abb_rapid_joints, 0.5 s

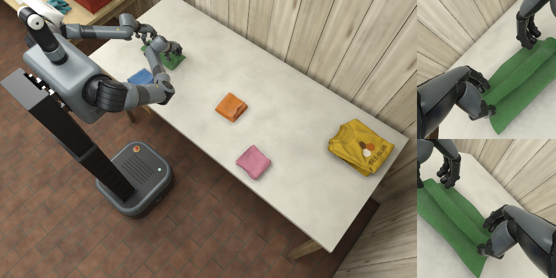R joints 44 10 -66 67 16 -57 60, 602 85 847, -5 1 -100, 97 23 -5, 40, tips 17 19 124, 26 75 125, 6 76 125, -15 76 121. L joints 23 51 -47 91 31 -46 40, 599 267 847, -6 1 -100, -99 13 6, 41, tips 17 -18 124, 26 -76 125, 6 -76 125, -15 -76 121. Torso joints 764. Base. Camera -128 -928 2230, 30 32 -90, 66 -75 -4
T_ROB_R: MoveAbsJ [44.0,9.7,-66.0,66.8,15.5,-56.8,60.3], vmax, fine, tool0;
T_ROB_R: g_MoveTo 40.4;
T_ROB_R: Set_thumb [16.8,18.6,123.9];
T_ROB_R: Set_index [26.1,75.4,124.6];
T_ROB_R: Set_middle [5.6,75.5,124.8];
T_ROB_R: Set_ring [-15.2,75.8,121.4];
T_ROB_L: MoveAbsJ [23.1,50.7,-47.5,91.1,31.3,-46.1,39.9], vmax, fine, tool0;
T_ROB_L: g_MoveTo 40.7;
T_ROB_L: Set_thumb [16.7,-18.4,123.7];
T_ROB_L: Set_index [26.1,-75.6,124.8];
T_ROB_L: Set_middle [5.6,-75.7,124.9];
T_ROB_L: Set_ring [-15.2,-75.7,120.9];
Set_torso [764.4];
Set_base [0.0,0.0,0.0];

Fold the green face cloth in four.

T_ROB_R: MoveAbsJ [37.6,10.6,-70.6,67.7,-9.3,-51.4,75.2], vmax, fine, tool0;
T_ROB_R: g_MoveTo 57.0;
T_ROB_R: Set_thumb [16.8,9.9,123.9];
T_ROB_R: Set_index [27.0,83.9,124.6];
T_ROB_R: Set_middle [5.6,83.4,124.7];
T_ROB_R: Set_ring [-16.0,83.5,121.4];
T_ROB_L: MoveAbsJ [10.0,45.2,-40.9,91.4,2.7,-33.1,51.2], vmax, fine, tool0;
T_ROB_L: g_MoveTo 57.0;
T_ROB_L: Set_thumb [16.7,-9.6,123.6];
T_ROB_L: Set_index [27.0,-83.2,124.8];
T_ROB_L: Set_middle [5.6,-83.6,124.9];
T_ROB_L: Set_ring [-16.1,-83.6,120.9];
